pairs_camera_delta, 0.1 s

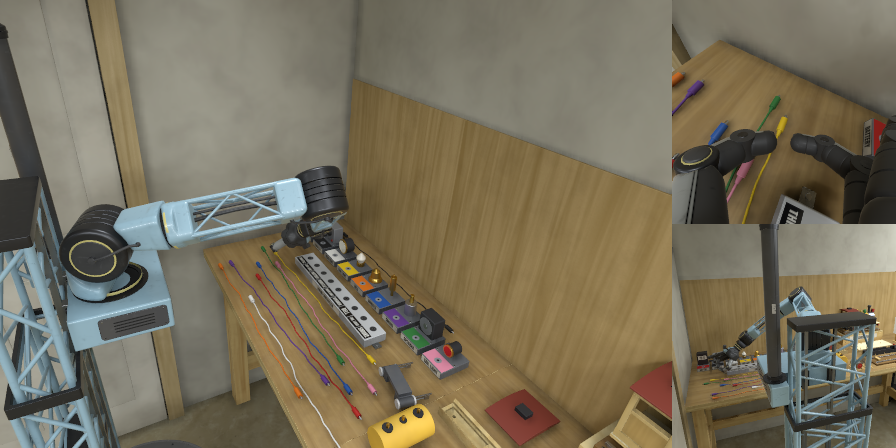R -213 69 1735, -55 27 79, 64 -48 60, 14, tips 0 -20 158, 30 123 159, 0 18 160, -30 123 159. Base. Camera 973, 5 -88 -47

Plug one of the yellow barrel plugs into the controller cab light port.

position x=-1 y=+4 z=+3 rotation rx=+0.2 ry=+0.2 rz=-0.2 thumb thumb_x=+0 thumb_y=+0 thumb_z=+0 index index_x=+0 index_y=+2 index_z=-2 middle middle_x=+0 middle_y=+0 middle_z=+0 ring ring_x=+0 ring_y=+2 ring_z=-2
